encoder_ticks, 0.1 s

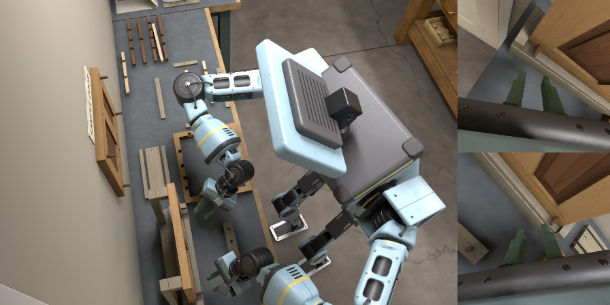R joints 115 30 -104 128 38 -87 55, 485 -87 89, 67 2 -74, 57 -66 49, 27. L joints 127 39 -115 117 -127 55 -80, 550 130 84, 55 -18 -81, 4 -97 24, 27. Torso joints 408. Base. Camera 636 384 1374, -23 -43 -87, -88 47 0
3360,2390,863,3508,2485,1061,2675,27,3495,2490,739,3375,600,2679,1140,27,408,0,0,2048

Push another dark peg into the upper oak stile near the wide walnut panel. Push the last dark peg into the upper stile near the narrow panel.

3404,2397,824,3518,2510,1134,2497,27,3485,2488,764,3365,680,2690,1186,27,409,0,0,2048
